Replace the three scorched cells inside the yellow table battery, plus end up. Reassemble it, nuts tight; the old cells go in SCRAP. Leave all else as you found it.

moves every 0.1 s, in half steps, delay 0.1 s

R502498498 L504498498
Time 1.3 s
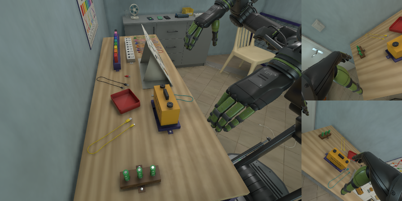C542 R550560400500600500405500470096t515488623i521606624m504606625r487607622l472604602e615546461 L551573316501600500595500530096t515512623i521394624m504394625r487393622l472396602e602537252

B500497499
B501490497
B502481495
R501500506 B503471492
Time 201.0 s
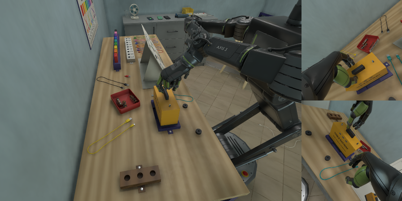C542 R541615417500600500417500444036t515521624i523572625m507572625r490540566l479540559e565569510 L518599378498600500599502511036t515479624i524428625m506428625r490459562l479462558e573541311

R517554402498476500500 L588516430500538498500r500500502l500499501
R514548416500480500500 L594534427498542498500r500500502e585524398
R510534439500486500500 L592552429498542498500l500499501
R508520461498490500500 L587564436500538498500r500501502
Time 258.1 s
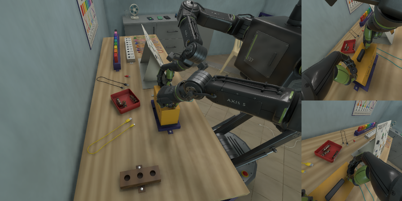C542 R512607397474596486449499586017t515531624i524562625m506565625r490543556l478542551e545542456 L518608364515596525585500447018t516471624i524437626m506437625r490457556l478458551e588548290

Rt501518494i498493497m500489496 Lt500486496m500506498
Rt501517495i498494498m500490497 Lt499489497i499507498m500504499
R502498502500500500500t501516495m499491497 Lt499491498i499506499m500503499
Ri499494498
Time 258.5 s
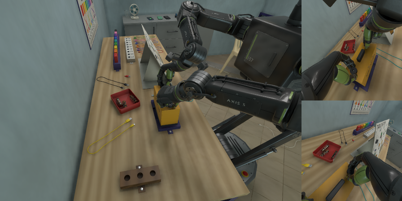C542 R512607397475596486450499587018t515530624i523562625m507564625r490543556l478542551e545542455 L518608364516596525585500447019t516471624i524437626m506436625r490457556l478458551e588548290

Li499506498
hold
Rt500510497i500496499m500494498 Lt499494498i500504498m500502499
R502500502498496500500t500502500i500499500m500499500 Lt500499500i500501500m500501500
R502500502498482500500t500498500i500502500m500502500 L504498500500496500500t500502500i500498500m500498500
R502500504498458500500t500497500i499504500m500504500 L504498500500490500500t500504500i499496500m500496500
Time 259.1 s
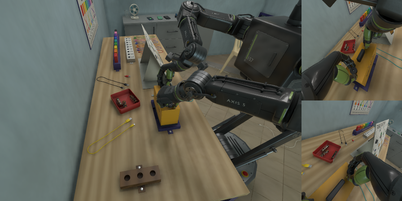C542 R512607397474596486450499586019t515529624i524562625m506564625r490543556l478542551e545542455 L518608364516596525585500447020t516471624i524436626m506436625r490457556l478458551e588548290

R500500504498432500500t500495500i500506500m500506500r500499501l500499501 L504498502500482500500t500506500i499492500m500493500r500501501l500501501
R497500506496406500500t499494500i500506500m500507501r500500503l500500503e515494603 L502498502500472500500t500504500m500493501r500500503
R497498506496394500500t500497500r500498506l500499504 L502498502500462500500i500497500m500494501r500502506l501502505
R498498504496392502500m501506501r500499503l501497504e530506612 L504498504498452498500i500501500r500501503l501501504e503472506
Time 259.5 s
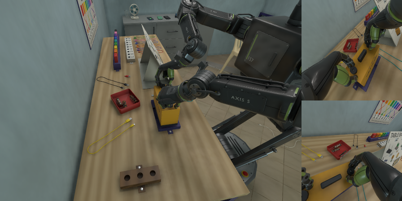C542 R513607397484596476416500554029t515524624i523569625m506568624r490542557l478541552e546541470 L518608363512595527591500459032t515477625i523429626m506430625r490458557l478459552e589545289

R496500502496396502500m501504501r500497504l501498504 L506500501500444498500r500503504l501502504e498494504
R496500502496408502500r500498504l501499504 L506500499500438500500m500499500r500502503l501501503e494516501
R498500500498418502500e522498544 L504500498500434500500r500501503
R498498498498428500500 L504500500500430500500r500500502
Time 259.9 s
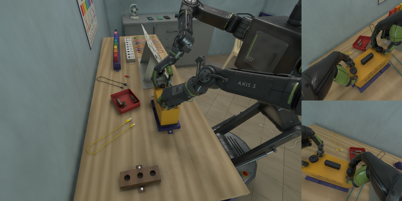C542 R513608398505596472401500483033t515523624i523571625m507571625r490539563l478539558e552543489 L519608364502596529600499497034t515477625i523429626m507426625r490461563l479462557e589543290

R498498496496436500500m500502502r500501501 L504498502500426500500m499500501l500500501
R498498498496444502500r500501501 L504498504500420500500m499501501r500499501
R498498500498450502500e494526503 L507500505500412500500r500499501l500499501e444490573
R500500500498456500500 L507500505500410500500m500501500
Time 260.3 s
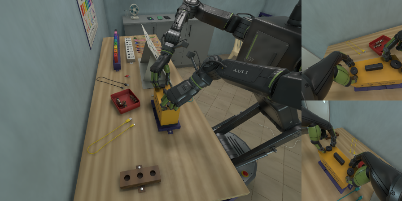C542 R513608398518596477421500439033t515523624i523571625m507571626r490540565l479539559e554544493 L519608363486596526587500549034t515477625i523430626m506426626r490460565l479462559e582543297

R502500500498468500500 L506500503500422498500m500501500
R504500500500480500500m500501500 L504500504500440498500m501502500e465502559
R504500498500490500500m499500500 L504498502500468498500
hold
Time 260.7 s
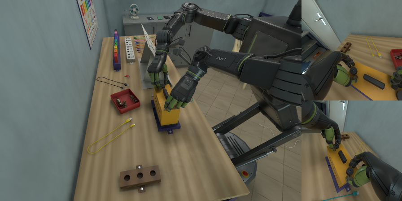C542 R512608398523595481438500422033t515523624i523571625m507572626r490540566l479539559e553549493 L519608364474595514547500588033t515477625i523430626m506428626r490460566l479461559e572542312

hold
Rm500499500
Rt500505500i500497501m501495500 Lt500495500i500507500m500506500
Rm501494500
